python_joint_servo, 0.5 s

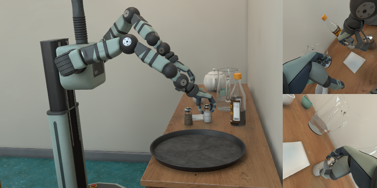R joints 110 -14 -16 64 -27 4 -1, 690 -81 857, 15 7 -99, 88 45 17, 33, tips 13 15 104, 18 60 105, 3 63 105, -11 55 102. L joints 138 -6 33 94 32 -7 9, 573 29 966, 0 0 -100, -100 0 0, 69, tips 13 1 104, 18 -80 105, 3 -81 105, -10 -81 102. Torso joints 691. Camera 772 -1502 1295, -26 94 -23, 97 25 -8
right.servo_j([1.914, -0.240, -0.273, 1.117, -0.469, 0.068, -0.011])
right.gripper.move(0.033)
right.move_thumb(0.013, 0.015, 0.104)
right.move_index(0.018, 0.060, 0.105)
right.move_middle(0.003, 0.063, 0.105)
right.move_ring(-0.011, 0.055, 0.102)
left.servo_j([2.403, -0.107, 0.580, 1.647, 0.555, -0.119, 0.148])
left.gripper.move(0.069)
left.move_thumb(0.013, 0.001, 0.104)
left.move_index(0.018, -0.080, 0.105)
left.move_middle(0.003, -0.081, 0.105)
left.move_ring(-0.010, -0.081, 0.102)
torso.move(0.691)

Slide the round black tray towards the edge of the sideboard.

right.servo_j([1.915, -0.240, -0.273, 1.118, -0.469, 0.069, -0.011])
right.gripper.move(0.054)
right.move_thumb(0.013, 0.006, 0.104)
right.move_index(0.018, 0.072, 0.105)
right.move_middle(0.003, 0.073, 0.105)
right.move_ring(-0.011, 0.072, 0.102)
left.servo_j([2.403, -0.106, 0.580, 1.645, 0.555, -0.120, 0.147])
left.gripper.move(0.055)
left.move_thumb(0.013, -0.007, 0.105)
left.move_index(0.018, -0.076, 0.106)
left.move_middle(0.003, -0.077, 0.105)
left.move_ring(-0.010, -0.078, 0.102)
